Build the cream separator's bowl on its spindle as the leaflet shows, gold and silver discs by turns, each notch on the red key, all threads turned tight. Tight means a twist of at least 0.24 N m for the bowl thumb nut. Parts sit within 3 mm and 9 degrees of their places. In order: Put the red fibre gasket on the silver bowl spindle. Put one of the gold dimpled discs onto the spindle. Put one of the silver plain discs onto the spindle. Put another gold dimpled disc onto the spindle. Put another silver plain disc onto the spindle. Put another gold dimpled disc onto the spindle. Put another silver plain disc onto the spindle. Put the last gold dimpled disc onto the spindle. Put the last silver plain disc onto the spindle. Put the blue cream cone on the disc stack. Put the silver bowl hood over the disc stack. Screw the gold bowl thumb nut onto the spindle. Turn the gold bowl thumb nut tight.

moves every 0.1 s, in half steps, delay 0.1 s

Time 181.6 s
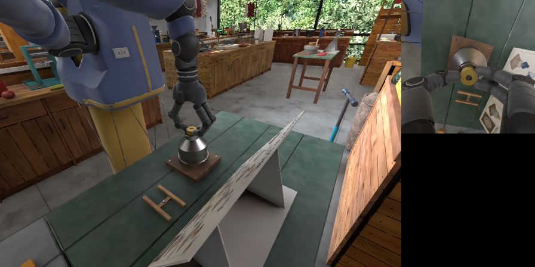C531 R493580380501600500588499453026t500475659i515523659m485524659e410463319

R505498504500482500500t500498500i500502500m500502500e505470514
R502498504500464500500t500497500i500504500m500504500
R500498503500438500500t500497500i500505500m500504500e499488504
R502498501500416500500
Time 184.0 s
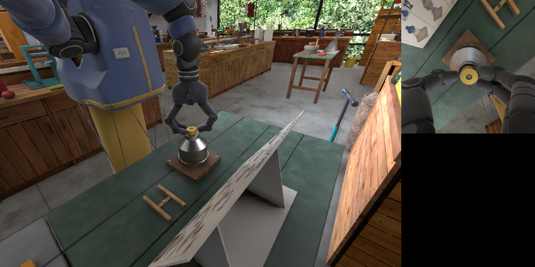C531 R494580381500600500401500489037t500469658i515529659m485529660e413444329

R500496503500404500500
R499498502501404498500e498486509
R498498503501406498500
R499496504500406500500
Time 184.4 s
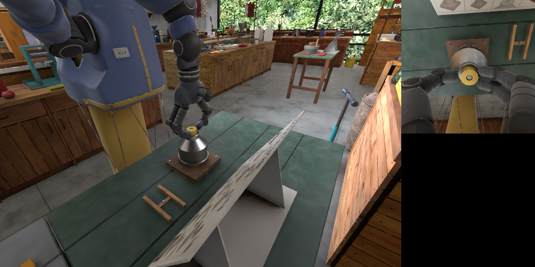C531 R494580381500600500434500425037t500469658i515529659m485529660e414440331

R500496503500404500500e503488510
R500498503500406500500
R499498502500406500500e501486508
R499496502500406500500
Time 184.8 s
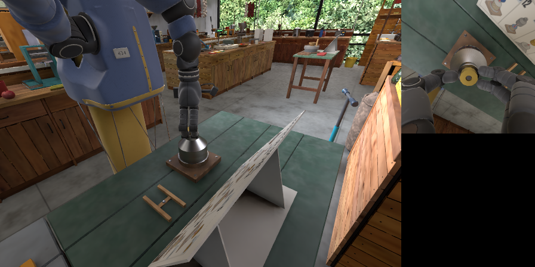C531 R494580381500600500502500400037t500469658i515529659m485529660e414436334

R499496502500412500500t500505500i500497500m500496500
R499498504500446500500t500513500i500489500m500488500
R499498504500484500500e497516488
R500498503t500501499i500500499m500500499e493526480
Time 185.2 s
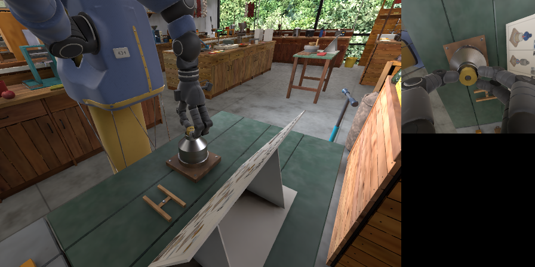C531 R494580381500600500557500418031t500473659i515526660m485526660e415434335

Rt500504495i500500497m500497496e495530479
Rt500510492i500496495m500493494
R502498501500502500500i500494497
Rt500513495i500492498m500490497
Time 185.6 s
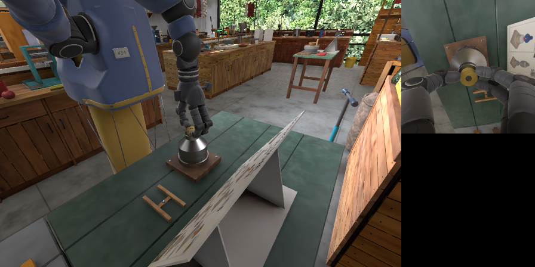C531 R494580381500600500558500419027t500474657i515522658m485524659e414438332

hold
Rt500513495i500492498
Rm500489496
R502498501502508501500
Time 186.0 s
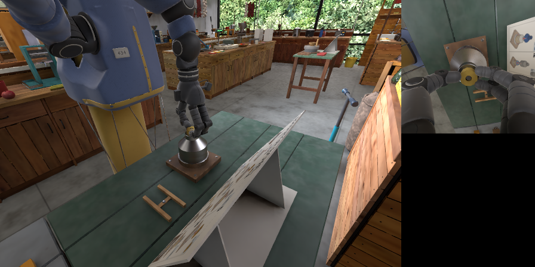C531 R494580381500600500558499418026t500475658i515522658m485524660e414438332

R502498501502540501500e491544471
R500498503500574500500
R500498500500592500500
R500498503499596502500
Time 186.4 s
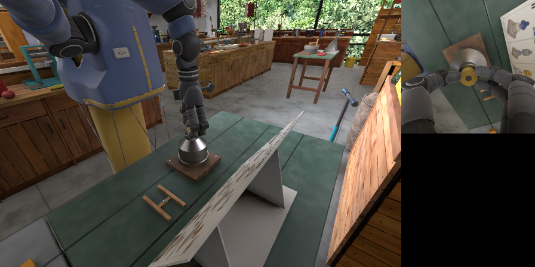C531 R494580381501600500532500405026t500475658i515522659m485524660e413443329

R500498503500596500500
R498498503502596501500i500491496m500489495e492522487
R498498503502596501500
R498498503500596500500e495520489
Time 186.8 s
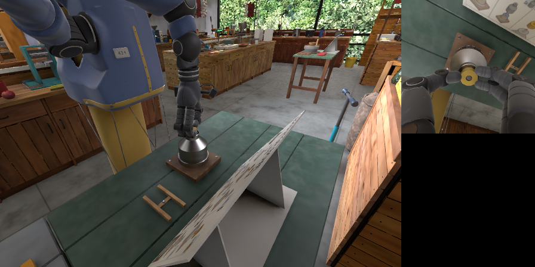C531 R494580380500600500460500408025t500475658i515522659m485524660e413448326

R498498506500596500500
R498498506500596500500e494520488
R498498506500596500500
R497498508498596499500e494520488
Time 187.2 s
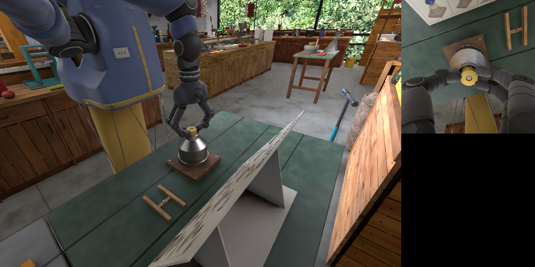C531 R494580380499600500409499458025t500476658i515522659m485524660e412451325

R498498509500596497500e493516490
R499498509498594499500
R500498510500590500500e499512494
R500498510500588500500e498502499
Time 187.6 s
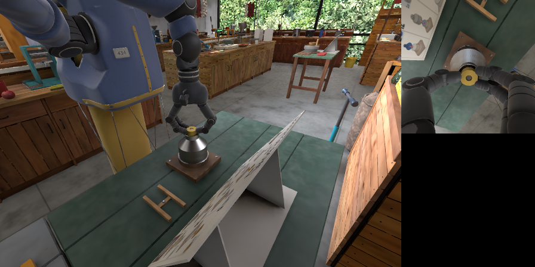C531 R494580380500600500405500530025t500475658i515522659m485524660e412454323

R500498510498592499500e498506496
R502498511498594499500e498514493
R503498510498596499500e499518492
R503498510498594499500e500520493
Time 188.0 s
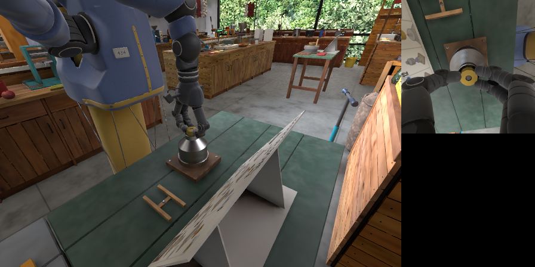C531 R493580380500600500447499585025t500475658i515522659m485523660e411455323

R506498509498574499500e501514496
R504498508498548499500
R505498506497538500500
R507498508499536502500i500491495
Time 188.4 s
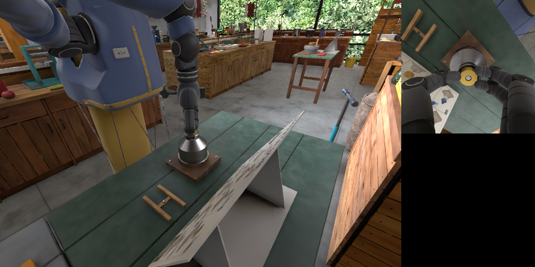C531 R493580380500600500500500600025t500475658i515521659m485523660e410457321

R507498508500536500500
R505498506498538499500
R505498506497538500500e504500501
R505498506499536502500
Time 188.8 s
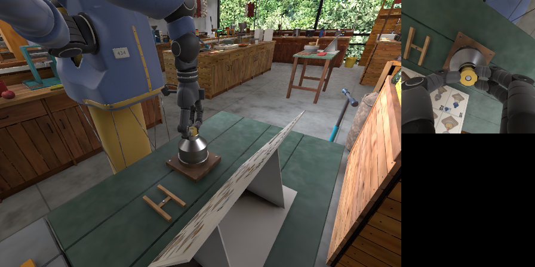C531 R493580380500600501528499596025t500474658i515521658m485523660e411459321

R505498506499536502500
R506498505498536499500
R506498505498536499500
R506496505499538502500
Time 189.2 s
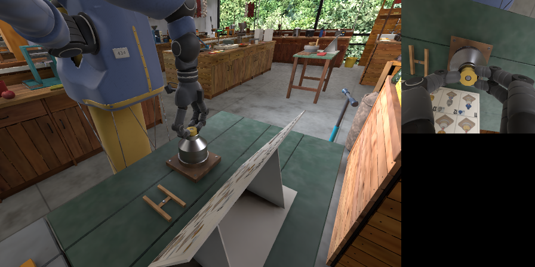C531 R493580380500600500553500585025t500474658i515521658m485523660e411460320

R506496505499538502500e504502501
R506498505500536500500e502500501
R505498504500536500500e501506498
R505496504499536502500
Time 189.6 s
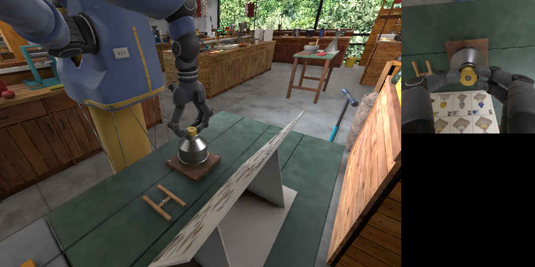C531 R493580380500600500575500566025t500474658i515521658m485523660e411460320

R505496504499538502500e504502501
R505496504498538499500e501490506
R505496504498536499500
R505496504499536502500
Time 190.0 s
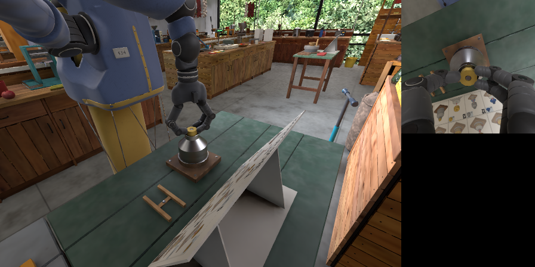C531 R493580381501600500591499542025t500474658i515521658m485523660e411460320

R505496504499538502500
R505496504500538500500e501506498
R503496502500538500500
R503496502500536500500
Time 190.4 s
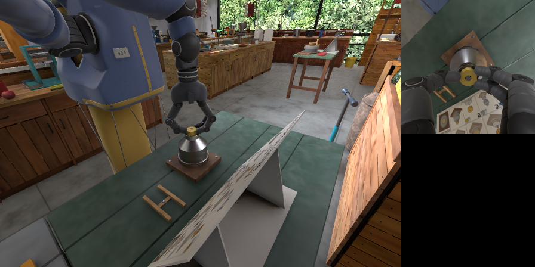C531 R493580381500600500599500516026t500474658i515521658m485523660e411460320

R504496501499528502500
R504496501499520502500
R500498503500494500500
hold
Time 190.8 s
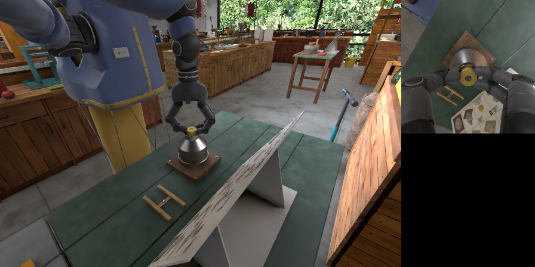C531 R493580381500600500600500495026t500474658i515521658m485523660e411462320

R499498504500496500500
hold
Rt500513495i500490494m500490496
R500498503
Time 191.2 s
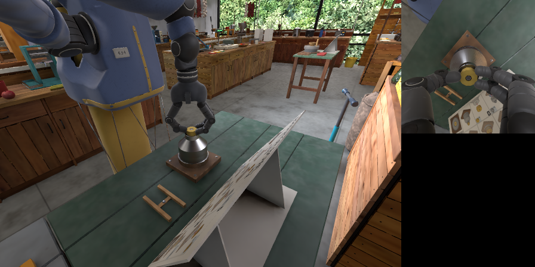C531 R493580381501600500600499501026t500475658i515522658m485523660e410462319

hold
hold
R500498503500500500500
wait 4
Rt500509496i500492496m500493497
Rt500503499i500497499m500497499
R499498504499498502500t500499500i500501500m500501500
Rt500498500i500502500m500502500
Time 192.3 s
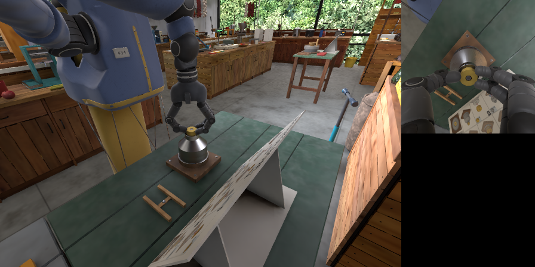C531 R493580381501600500600499501026t500474658i515522658m485524660e410462319

R500498503t500497500i500504500m500504500
R500496503t500496500i500505500m500505500
R500490503t500490500i500510501m500509500e494492501
R500482503e492474507
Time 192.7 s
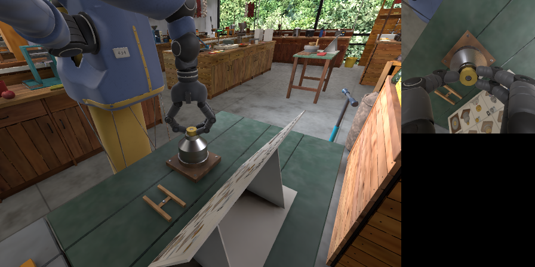C531 R493580381501600500600499502033t500471659i515525659m485527660e411462320

R499464504t500495500i500507501e488454513
R499446504e483452513
R500426503e477456511
R500414503e475452514
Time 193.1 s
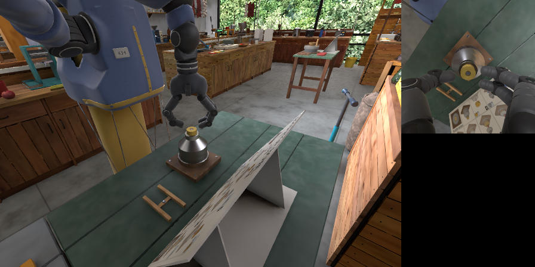C531 R493573381501600500600499502048t500464658i515534660m485534660e409452323

R499418502500500503500e475434527
R500434503e482436529
R502452504e487462518
R502470501e491486506
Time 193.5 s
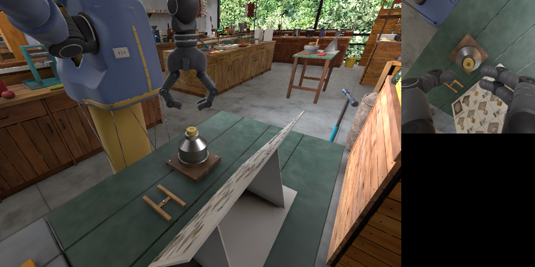C531 R493556381500600500600500502048t500464659i515534660m485534660e404439328

R500488500
hold
R499498504
hold
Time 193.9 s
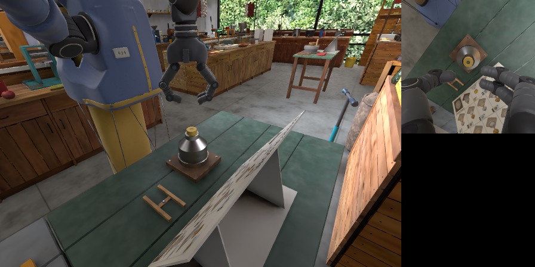C531 R493553381500600500600500502048t500464659i515534660m485534660e403436329

hold
hold
hold
hold
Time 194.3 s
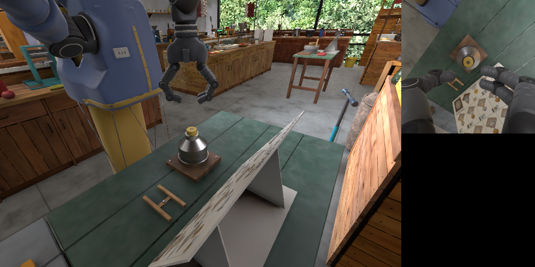C531 R493553381500600500600500502048t500464659i515534660m485534660e403436329

hold
hold
hold
hold
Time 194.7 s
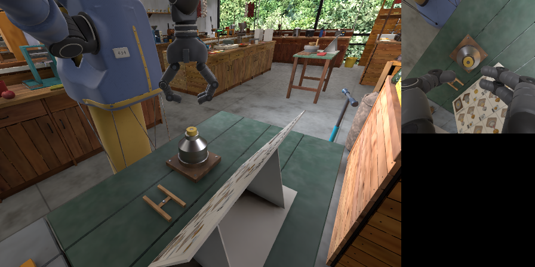C531 R493553381500600500600500502048t500464659i515534660m485534660e403436329

hold
hold
hold
hold
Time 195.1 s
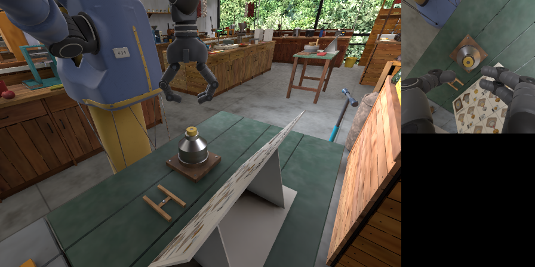C531 R493553381500600500600500502048t500464659i515534660m485534660e403436329

done
